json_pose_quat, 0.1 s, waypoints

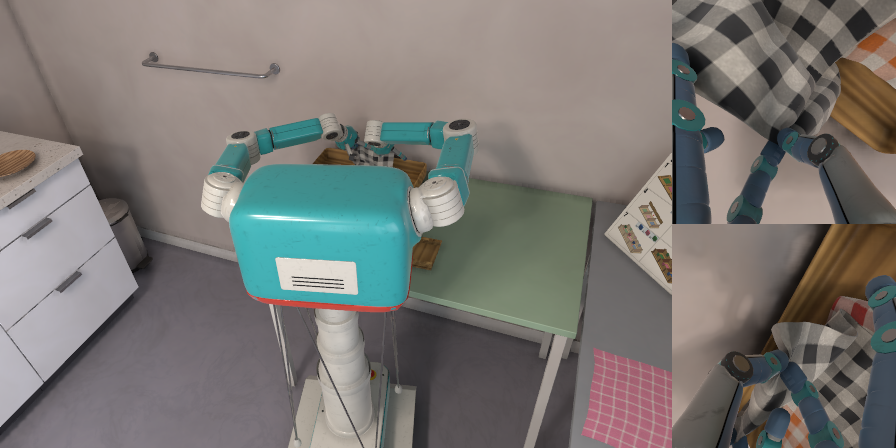R 633 -83 149, 72 -6 -69, -59 47 -66, 0, tips 0 -5 122, 75 0 122, 0 5 121, -76 0 122. L 657 29 150, 67 -28 -69, -62 31 -72, 0, tips 0 2 123, 83 0 119, 0 -6 124, -75 0 122. Base. Camera -952 -270 1095, 76 19 -62, 18 -98 -9
{"right": {"position": [0.633, -0.083, 0.149], "rotation": [0.323, -0.461, 0.795, -0.226], "gripper": 0.000, "thumb": [0.000, -0.005, 0.122], "index": [0.075, 0.000, 0.122], "middle": [0.000, 0.005, 0.121], "ring": [-0.076, 0.000, 0.122]}, "left": {"position": [0.657, 0.029, 0.150], "rotation": [0.226, -0.492, 0.777, -0.322], "gripper": 0.000, "thumb": [0.000, 0.002, 0.123], "index": [0.083, 0.000, 0.119], "middle": [0.000, -0.006, 0.124], "ring": [-0.075, 0.000, 0.122]}, "base": [0.000, 0.000, 0.000]}

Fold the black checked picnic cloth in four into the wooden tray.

{"right": {"position": [0.611, -0.078, 0.136], "rotation": [0.307, -0.465, 0.803, -0.212], "thumb": [0.000, 0.013, 0.109], "index": [0.076, 0.000, 0.122], "middle": [0.000, -0.019, 0.103]}, "left": {"position": [0.636, 0.034, 0.137], "rotation": [0.213, -0.497, 0.784, -0.306], "thumb": [0.000, -0.019, 0.107], "index": [0.085, 0.000, 0.117], "middle": [0.000, 0.024, 0.099], "ring": [-0.076, 0.000, 0.122]}, "base": [0.000, 0.000, -0.001]}
